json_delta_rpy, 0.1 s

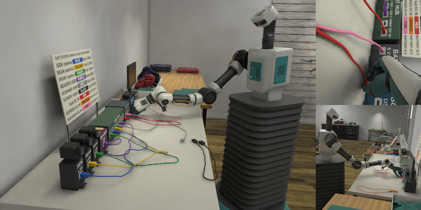R 716 -350 813, 26 -64 -72, 93 37 0, 10, tips 14 29 124, 15 65 126, 6 43 74, -10 40 66, -21 39 60. Base. Camera 1192 1078 1325, -39 -88 -28, -92 40 2

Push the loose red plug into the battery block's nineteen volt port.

{"arm": {"grip": 0.03, "thumb": {"thumb_x": 0.6, "thumb_y": 1.1, "thumb_z": 0.5}, "index": {"index_x": 1.0, "index_y": -1.0, "index_z": 0.0}}}
